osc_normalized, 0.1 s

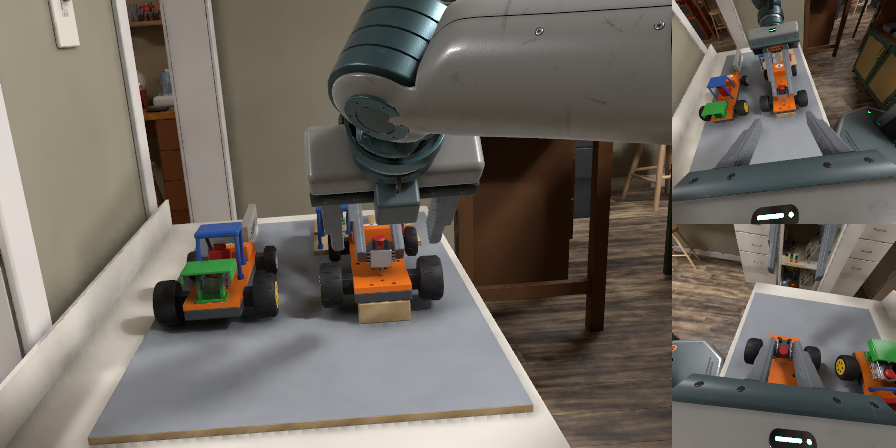R 626 -117 86, 13 74 -66, 98 -18 -1, 33. L 655 19 151, -15 -75 -64, -98 19 0, 82. Camera 813 598 343, -18 -94 -29, -98 21 -7

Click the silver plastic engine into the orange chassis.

[0.001, -0.001, -0.013, 0.000, 0.000, 0.000, 0.64, 0.000, 0.000, 0.000, 0.000, 0.000, 0.000, -0.28]
